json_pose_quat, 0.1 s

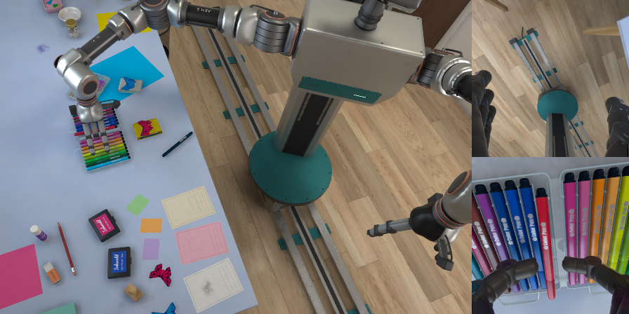R 360 -778 22, 8 -3 -100, 84 54 5, 24, tips 0 -22 129, 23 103 129, 0 20 130, -23 101 130. L 661 129 368, 0 0 -100, 0 -100 0, 126, tips 0 76 145, 23 -74 147, 0 -74 147, -23 -74 147. Base. Camera 1004 -279 1115, -52 0 -86, -19 98 11
{"right": {"position": [0.360, -0.778, 0.022], "rotation": [0.040, 0.480, 0.876, 0.005], "gripper": 0.024, "thumb": [0.000, -0.022, 0.129], "index": [0.023, 0.103, 0.129], "middle": [0.000, 0.020, 0.130], "ring": [-0.023, 0.101, 0.130]}, "left": {"position": [0.661, 0.129, 0.368], "rotation": [0.000, -1.000, 0.000, 0.000], "gripper": 0.126, "thumb": [0.000, 0.076, 0.145], "index": [0.023, -0.074, 0.147], "middle": [0.000, -0.074, 0.147], "ring": [-0.023, -0.074, 0.147]}, "base": [0.000, 0.000, 0.000]}

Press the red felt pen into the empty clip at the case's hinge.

{"right": {"position": [0.361, -0.778, 0.016], "rotation": [0.041, 0.480, 0.876, 0.005], "thumb": [0.000, -0.022, 0.128], "middle": [0.000, 0.020, 0.131], "ring": [-0.023, 0.103, 0.129]}}
